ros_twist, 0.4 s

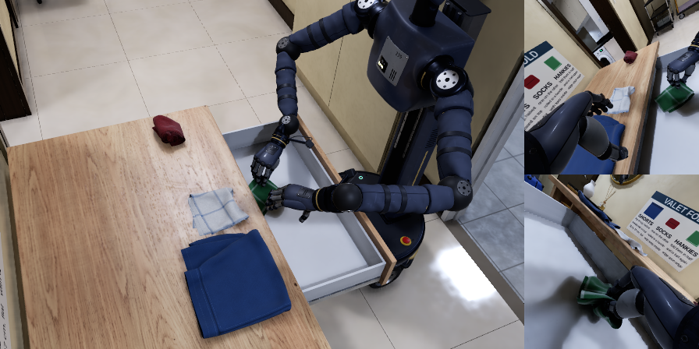R 549 27 710, 33 23 -92, 75 52 40, 0, tips 14 38 125, 20 52 126, 3 52 126, -12 47 121, -27 49 109. L 614 318 933, 17 -20 -97, -62 74 -26, 80, tips 15 1 124, 21 -94 125, 4 -94 126, -12 -95 121, -27 -94 107. Base. Camera 1085 1075 2046, -30 -60 -74, -92 38 6

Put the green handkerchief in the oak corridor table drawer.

right_twist: {linear: {x: 0.012, y: 0.007, z: 0.052}, angular: {x: -0.16, y: 0.22, z: 0.00}}
right_gripper: {position: 0.000}
right_thumb: {thumb_x: 0.000, thumb_y: 0.000, thumb_z: 0.000}
right_index: {index_x: 0.000, index_y: 0.000, index_z: 0.000}
right_middle: {middle_x: 0.000, middle_y: 0.000, middle_z: 0.000}
right_ring: {ring_x: 0.000, ring_y: 0.000, ring_z: 0.000}
right_little: {little_x: 0.000, little_y: 0.000, little_z: 0.000}
left_twist: {linear: {x: 0.000, y: 0.000, z: 0.000}, angular: {x: 0.00, y: 0.00, z: 0.00}}
left_gripper: {position: 0.080}
left_thumb: {thumb_x: 0.000, thumb_y: 0.000, thumb_z: 0.000}
left_index: {index_x: 0.000, index_y: 0.000, index_z: 0.000}
left_middle: {middle_x: 0.000, middle_y: 0.000, middle_z: 0.000}
left_ring: {ring_x: 0.000, ring_y: 0.000, ring_z: 0.000}
left_little: {little_x: 0.000, little_y: 0.000, little_z: 0.000}
cmd_vel: {linear: {x: 0.000, y: 0.000}, angular: {z: 0.000}}
